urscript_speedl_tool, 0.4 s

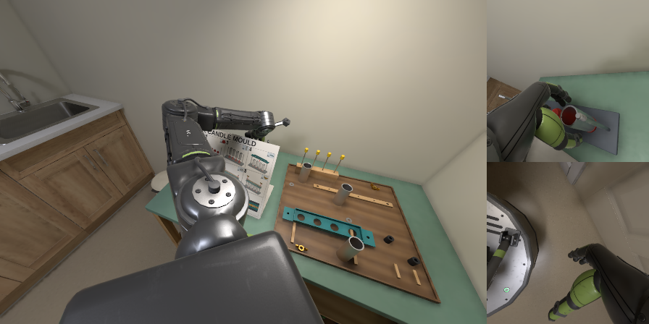R 196 988 -373, -74 67 1, 67 74 -8, 96, tips 15 -12 123, 21 106 124, 4 106 125, -13 107 122, -28 104 102. L 67 485 643, 2 100 0, 31 -1 -95, 62, tips 15 -8 125, 24 -85 126, 6 -85 126, -10 -40 64, -22 -39 57. Base. Head 73 42. Camera 1426, 0 67 74, 100 0 0

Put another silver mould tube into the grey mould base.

speedl(in_tool([0.000, 0.000, 0.000, 0.00, 0.00, 0.00]), a=5) # right
rq_move(0) # right
set_thumb([0.000, 0.000, 0.000]) # right
set_index([0.000, 0.000, 0.000]) # right
set_middle([0.000, 0.000, 0.000]) # right
set_ring([0.000, 0.000, 0.000]) # right
set_little([0.000, 0.000, 0.000]) # right
speedl(in_tool([0.001, 0.000, -0.042, 0.00, 0.00, 0.04]), a=5) # left
rq_move(89) # left
set_thumb([0.000, 0.000, 0.000]) # left
set_index([0.000, 0.000, 0.000]) # left
set_middle([0.000, 0.000, 0.000]) # left
set_ring([0.000, 0.001, 0.005]) # left
set_little([0.002, -0.001, 0.003]) # left
set_base([0.000, 0.000, 0.000])
set_head([0.00, 0.00])
